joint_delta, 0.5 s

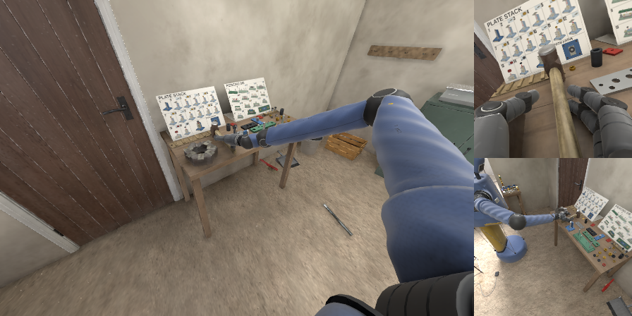R joints 98 44 -124 101 6 -28 -144, 1013 -138 852, 84 41 -35, 27 -88 -39, 50, tips 0 -37 176, 15 36 178, -15 36 178. Torso joints 552. Base. Head -14 38. Camera 140 -27 1380, 76 -19 -62, -24 -97 0

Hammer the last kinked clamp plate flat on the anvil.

R484519488514562498442472t500519495i500485497m500484496 B500500500
